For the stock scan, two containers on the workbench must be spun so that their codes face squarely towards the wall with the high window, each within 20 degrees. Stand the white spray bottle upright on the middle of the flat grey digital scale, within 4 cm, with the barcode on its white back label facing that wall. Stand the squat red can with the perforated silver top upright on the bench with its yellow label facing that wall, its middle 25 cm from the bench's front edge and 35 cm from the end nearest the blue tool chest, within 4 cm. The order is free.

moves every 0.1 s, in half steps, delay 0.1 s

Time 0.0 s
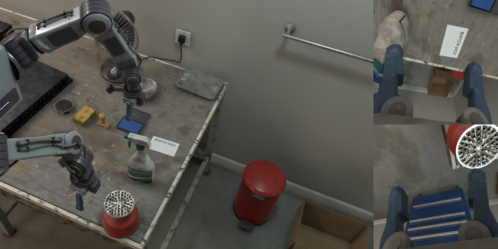C548 R441753399500600500539500592072e405660369 L466763498500600500539500592072e444651486

hold
L505494494
L510484485500498497500
L522468466498494493500
L533454444497490492500
L538450419495486488500
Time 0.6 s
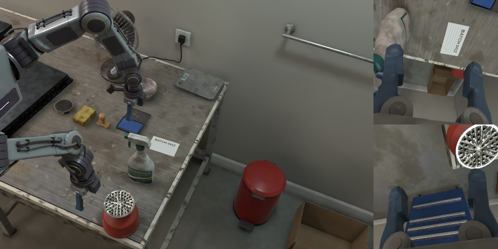C548 R441753399500600500538500592072e405660370 L467761496501600500538500593072e443650485

L540454399495482485500
L533468386495482485500
L523488382495482485500
L513506397495486488500
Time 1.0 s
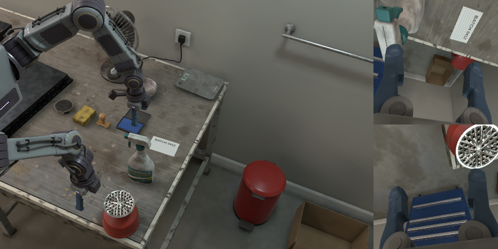C548 R441753399500600500538500592072e405660370 L473754485508600498531499595072e440644480

L503520420497490492500
L499520449497494495500
hold
hold
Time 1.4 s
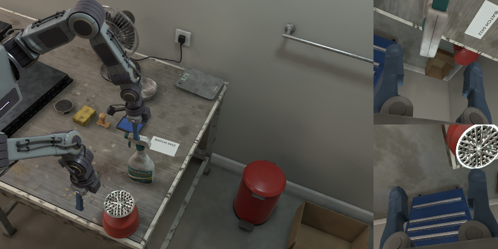C548 R441752399500600500539500592072e405660370 L475755468514599497523500597072e441645472

hold
hold
L500510500
L500522500
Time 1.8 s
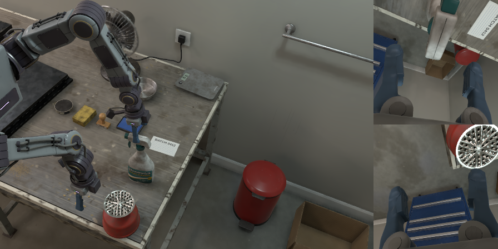C548 R441753399500600500538500592072e405660370 L475756467515599496523500597072e441646472

L500540500500498500500
L500552500
L500556500
L499552502
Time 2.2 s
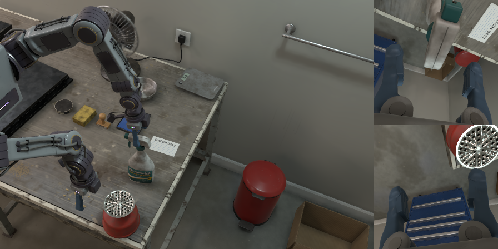C548 R441752399500600500539500592072e405660369 L475762467515599496522500598072e443650471

L499542502
L499534502
L500522500
hold
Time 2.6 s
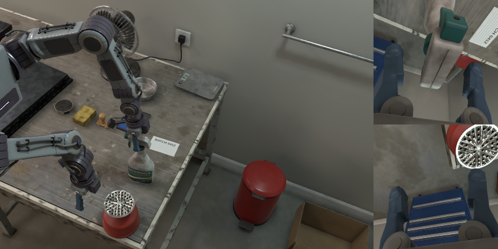C548 R441752399500600500538500592072e405660370 L475769467515599497522500598072e446656471

hold
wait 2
L500500500500500500460
L500500500500500500460
L500500500500500500460
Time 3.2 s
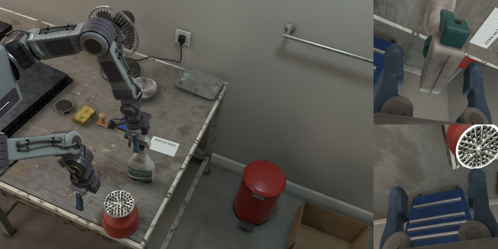C548 R441753399500600500538500592072e405660369 L475770467515599496522500598072e447657471

L500500500500500500460
L500500500500500500460
L500500500500500500460
hold
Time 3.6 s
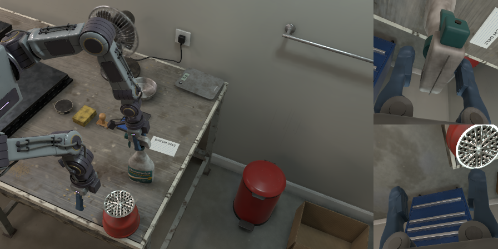C548 R441753399500600500538500592072e405660369 L475770467515599496522500598044e447657471

hold
hold
hold
hold
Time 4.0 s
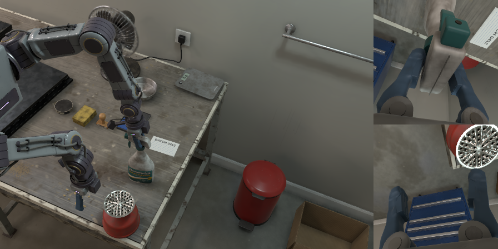C548 R441753399500600500538500592072e405660369 L475770467515599496522500598024e447657471

hold
L500494500
L500482500
L500466500
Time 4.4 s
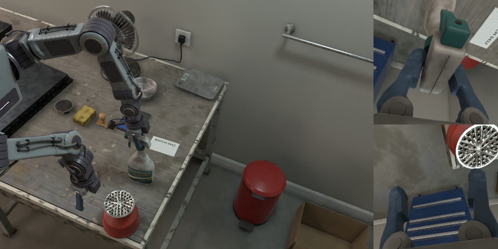C548 R441753399500600500538500592072e405660369 L475770467515599496522500598023e447657471

L503446500
L503438500
L500438500
L500452500
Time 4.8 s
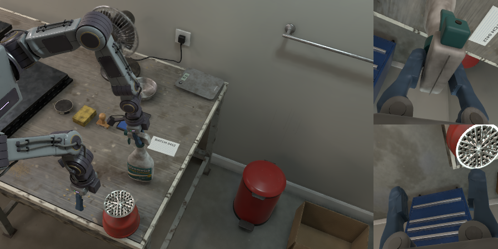C548 R441752399500600500538500592072e405660369 L475764467515599496522500598023e445652471

hold
L502484501
hold
hold
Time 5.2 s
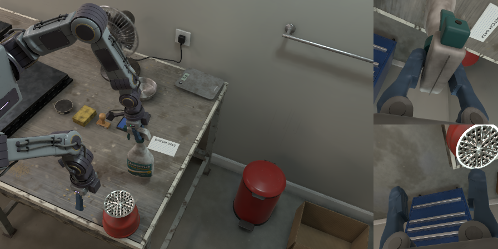C548 R441753399500600500539500592072e405660369 L475758467515599496522500598023e442648472

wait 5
L503496500
hold
hold
hold
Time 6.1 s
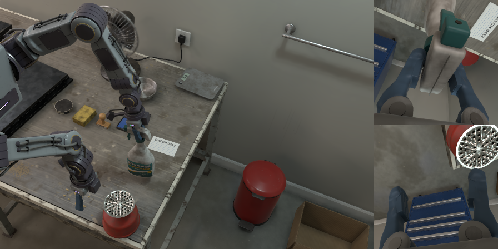C548 R441753399500600500538500592072e405660369 L475758467515599496522500598023e442648472

hold
B501502501
L500494500 B506508505
B512516511
L506492502501500498500 B519525518
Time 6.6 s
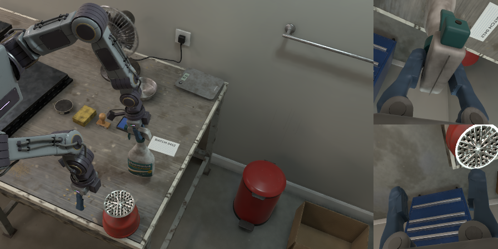C548 R441753399500600500538500592072e406660370 L475758467515599496521500598023e443648473

B524533524
B530540529
B534546532
L502494501 B537552535
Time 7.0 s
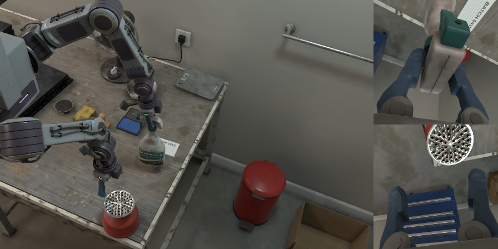C548 R457753414500600500532500595072e424660382 L487758484515599498515500599023e454648487

B539555538
B540557540
B541557540
B540557540
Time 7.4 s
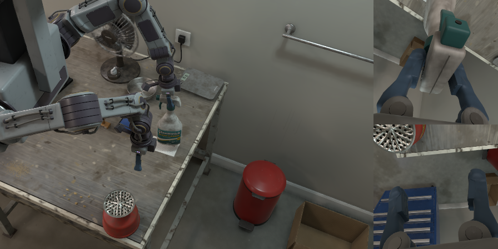C548 R479753436500600500523500597072e452660405 L501758509516599499506500600023e470647512

B539555538
B536551536
B533545532
B528539528
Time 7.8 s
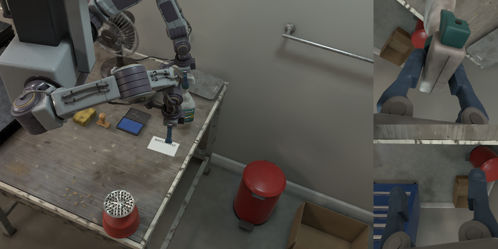C548 R504752469500600500511500599072e478660431 L517758545516599501493500600023e484647540

B524532522
B518524517
B512516511
hold
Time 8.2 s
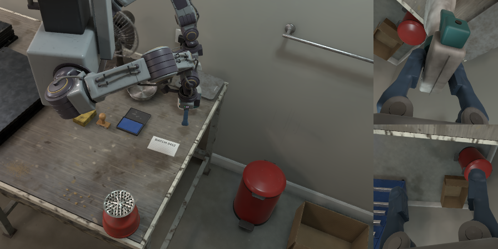C548 R516752489500600500504500600072e492660449 L524758565516599502486500599023e491647557

hold
hold
hold
hold
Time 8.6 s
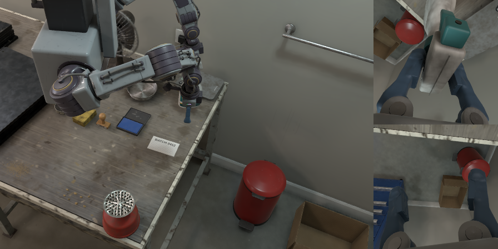C548 R517753491500600500503500600072e494660451 L524758566515599502485500599023e492647559

hold
hold
L498494509500496500500
L494492522500490500500
L491492537500482500500
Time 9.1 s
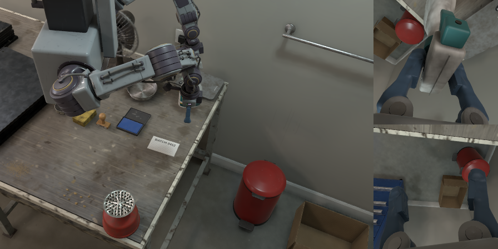C548 R517753491500600500503500600072e494660451 L524758567515599502485500599023e492647560

L489490552500474500500
L490490566501466498500
L493488576503458500500
L497488580503454500500
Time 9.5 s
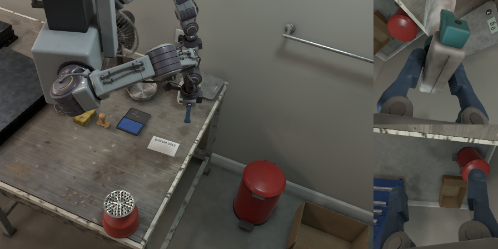C548 R517753491500600500503500600072e494660451 L523757574515599504473500596023e491647564

L501486581502452501500
L510486580501452498500
L517488578501450498500
L524488576501450498500
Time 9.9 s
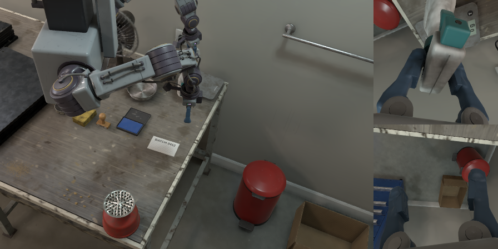C548 R517753491500600500503500600072e494660451 L522756586513599508450500586023e489648570

L528490575501450498500
L535490573501452498500
L542492571503452497500
L549494569503452497500
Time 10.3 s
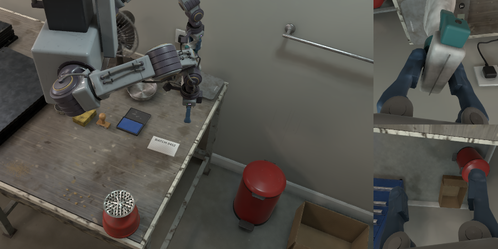C548 R517753491500600500503500600072e494660451 L526755598510599511428500570023e488651575

L553496564503452497500
L552500559503456497500
L552504550501462498500
L544512538501474498500
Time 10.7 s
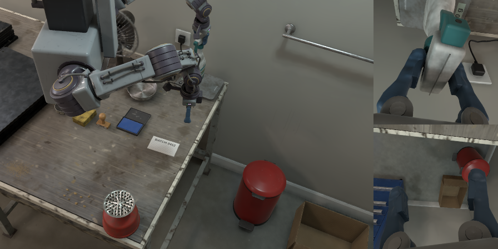C548 R517753491500600500503500600072e494660451 L533755608506599514413499549023e490659578

L535516527
L521514516503494497500
hold
hold
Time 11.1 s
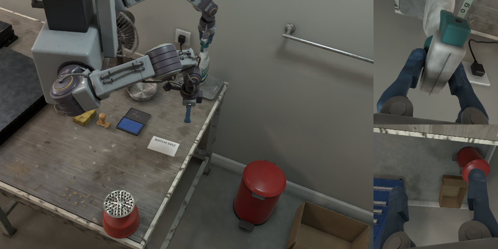C548 R517753491500600500503500600072e494660451 L539758614505599515408499538023e492667579

hold
hold
L504504501497500500500
L507512501496500502500
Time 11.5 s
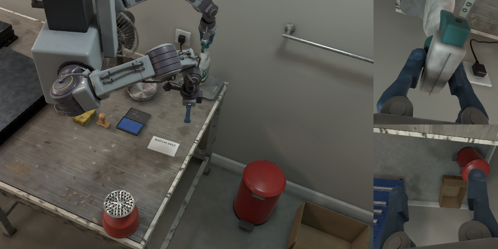C548 R517753491500600500503500600072e494660451 L540759614506599515408500538023e492668579

L507522501494500500500
L507526501496498502500
L504524501
L503520503
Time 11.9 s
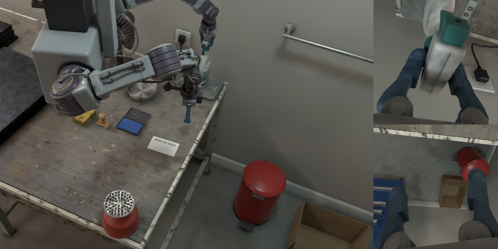C548 R517753491500600500503500600072e494660451 L541762614505599512408500538023e493672579

L502512501
L502504501
hold
hold
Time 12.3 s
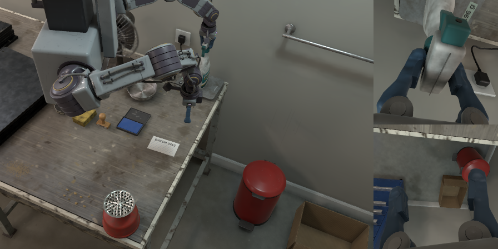C548 R517753491500600500503500600072e494660451 L541765614504599512407500537023e493676579

hold
L500494500
hold
hold
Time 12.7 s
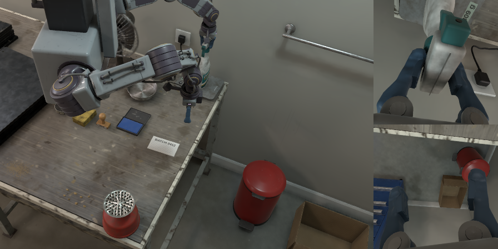C548 R517753491500600500503500600072e494660451 L541765614504599512407500537023e493676579

hold
L502500501500500500540
L502500501500500500540
L502500501500500500540
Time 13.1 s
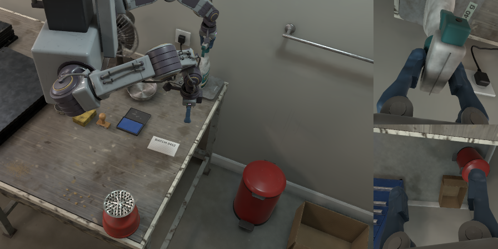C548 R517752491500600500503500600072e494660451 L541765614504599512407500537026e493676579

L500502500500500500540
L500502500500500500535
hold
hold
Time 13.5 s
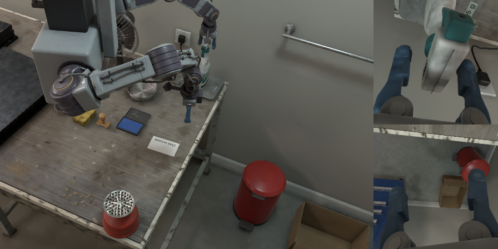C548 R517753491500600500503500600072e494660451 L541765614504599512407500537059e493676579

hold
hold
L498488499
L498472499
